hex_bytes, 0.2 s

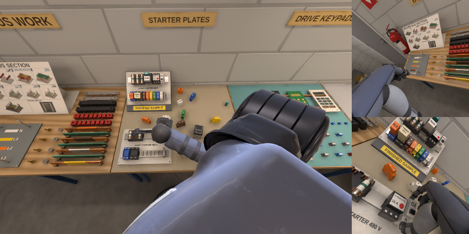R -73 666 332, -1 100 0, -2 0 100, 35, tips 15 13 124, 15 80 125, 7 45 63, -10 43 56, -22 42 51. L -566 297 1, 0 100 0, 70 0 -72, 96, tips 15 12 123, 21 -106 124, 4 -106 125, -13 -107 122, -28 -104 102. Base. Head -44 57. Camera 727, 0 84 54, 100 0 0

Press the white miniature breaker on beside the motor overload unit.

7F580385D800800800CCC800800800800800800800800800800800800800800800800800800800800800000800800800800800800800800800800800800800800800800800800800800
